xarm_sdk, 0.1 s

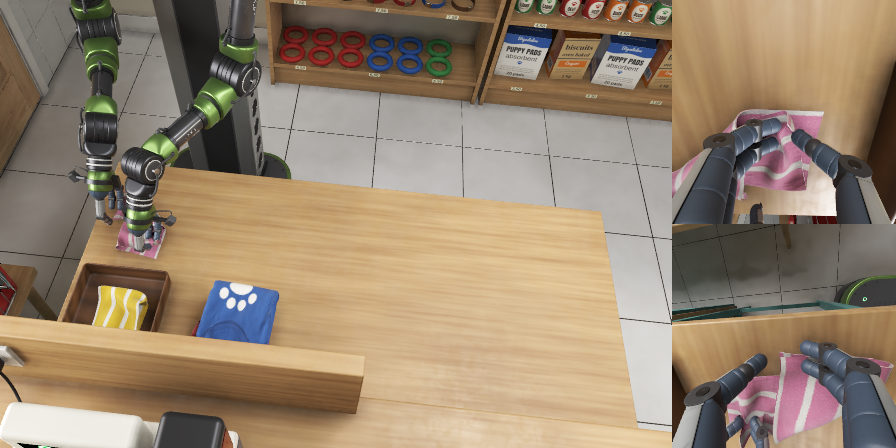R 489 -95 21, 14 2 -99, -99 -6 -14, 36, tips 0 -27 146, 12 26 147, -12 26 146. L 551 28 18, -3 -3 -100, 100 -5 -3, 12, tips 0 17 145, 12 -12 145, -12 -12 146. Base. Camera 1303 588 1356, -55 -6 -83, -17 99 4
right.set_servo_cartesian([488.8, -94.8, 21.5, -172.2, 0.4, -86.2])
right.set_gripper_position(241)
right.move_thumb(0.0, -27.0, 145.5)
right.move_index(11.5, 25.7, 146.6)
right.move_middle(-11.5, 25.8, 146.4)
left.set_servo_cartesian([550.6, 28.5, 17.6, -178.2, 2.0, 86.9])
left.set_gripper_position(79)
left.move_thumb(0.0, 16.7, 144.9)
left.move_index(11.5, -11.8, 145.3)
left.move_middle(-11.5, -12.4, 146.1)
base.move(0.0, 0.0, 0.0)

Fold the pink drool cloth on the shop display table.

right.set_servo_cartesian([487.9, -95.3, 19.2, -172.2, 0.2, -86.2])
right.set_gripper_position(262)
right.move_thumb(0.0, -27.3, 145.6)
right.move_index(11.5, 25.5, 146.5)
right.move_middle(-11.5, 31.5, 147.7)
left.set_servo_cartesian([552.4, 28.6, 17.3, -181.2, 2.1, 86.8])
left.set_gripper_position(111)
left.move_thumb(0.0, 18.3, 145.2)
left.move_index(11.5, -15.8, 146.3)
left.move_middle(-11.5, -15.4, 146.1)
base.move(0.0, -0.2, 0.0)
